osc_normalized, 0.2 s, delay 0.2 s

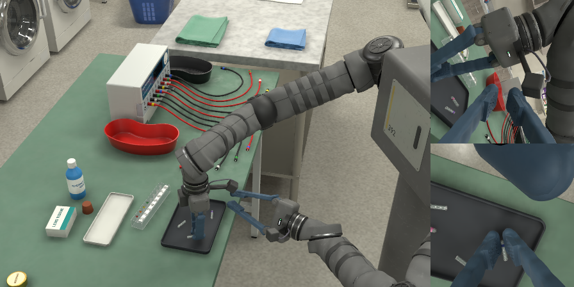R 613 -68 27, 0 0 -100, 0 100 0, 4. L 517 -49 139, 67 -75 0, -37 -33 87, 13. Camera 819 1003 1130, -19 -78 -60, -97 24 -2

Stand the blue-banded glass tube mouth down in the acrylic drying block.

[0.021, -0.057, 0.113, 0.000, -0.003, -0.493, 0.92, 0.070, -0.075, -0.001, 0.000, 0.000, 0.000, 0.80]
